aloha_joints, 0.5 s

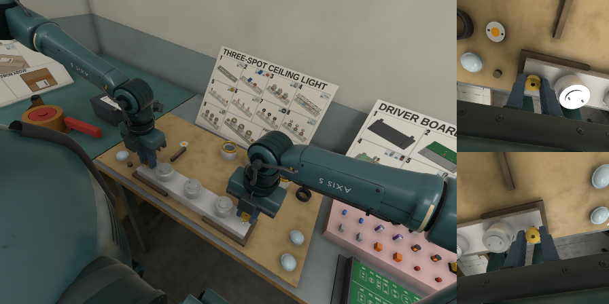R joints 107 44 -116 126 -89 71 -101, 354 -158 68, 0 0 -100, 0 -100 0, 22. L joints 105 43 -119 125 -91 69 -101, 355 156 49, 0 0 -100, -1 -100 0, 23. Torso joints 308. Base. Camera 87 -194 512, 66 28 -70, 49 -86 13
[1.830, 0.749, -2.073, 2.175, -1.594, 1.196, -1.766, 0.21, 1.859, 0.777, -2.033, 2.194, -1.551, 1.240, -1.771, 0.20, 0.308, 0.000, 0.000, 0.000]

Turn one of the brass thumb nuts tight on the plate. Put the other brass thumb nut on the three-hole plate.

[1.826, 0.748, -2.075, 2.174, -1.599, 1.193, -1.765, 0.00, 1.844, 0.767, -2.058, 2.188, -1.579, 1.214, -1.761, 0.00, 0.310, 0.000, 0.000, 0.000]
